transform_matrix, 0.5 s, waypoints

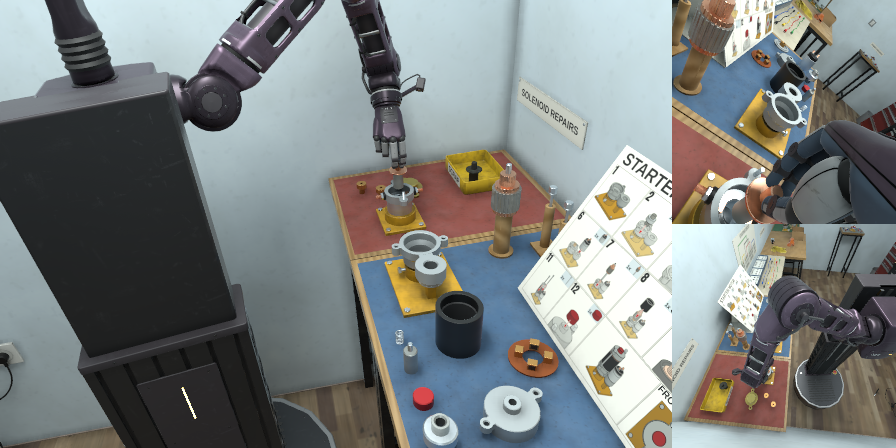R 117 -507 149, 0 -1 -100, -96 27 -1, 5, tips 13 29 104, 20 47 105, 5 46 105, -8 36 47, -19 35 43. Base. Camera -776 -179 645, 81 -16 -56, -27 -96 -11
matrix: -0.270 -0.963 0.004 0.117 -0.963 0.270 -0.006 -0.507 0.005 -0.006 -1.000 0.149; gripper: 0.005; thumb: 0.013 0.029 0.104; index: 0.020 0.047 0.105; middle: 0.005 0.046 0.105; ring: -0.008 0.036 0.047; little: -0.019 0.035 0.043
base: 0.000 0.000 0.000

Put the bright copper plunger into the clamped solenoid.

matrix: -0.270 -0.963 0.005 0.114 -0.963 0.270 -0.004 -0.506 0.003 -0.006 -1.000 0.128; gripper: 0.000; thumb: 0.014 0.043 0.100; index: 0.019 0.041 0.103; middle: 0.005 0.037 0.100; ring: -0.009 0.036 0.048; little: -0.018 0.035 0.043
